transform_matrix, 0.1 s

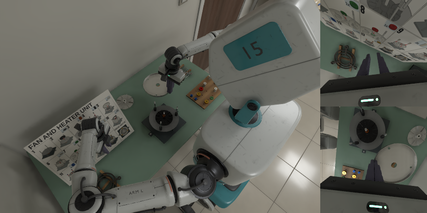R 451 -79 981, 2 0 -100, 99 15 2, 0. L 459 363 910, 0 0 -100, 56 -83 0, 26. Camera 59 388 1809, 37 -37 -85, -71 -71 0
right matrix: -0.149 0.989 0.015 0.451 0.989 0.149 0.002 -0.079 -0.001 0.015 -1.000 0.981; gripper: 0.000
left matrix: 0.827 0.562 -0.002 0.459 0.562 -0.827 0.001 0.363 -0.002 -0.002 -1.000 0.910; gripper: 0.026

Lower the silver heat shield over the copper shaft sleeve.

right matrix: -0.105 0.994 0.015 0.409 0.994 0.105 0.001 -0.047 -0.001 0.015 -1.000 1.004
left matrix: 0.827 0.562 -0.001 0.459 0.562 -0.827 0.001 0.363 -0.001 -0.002 -1.000 0.910
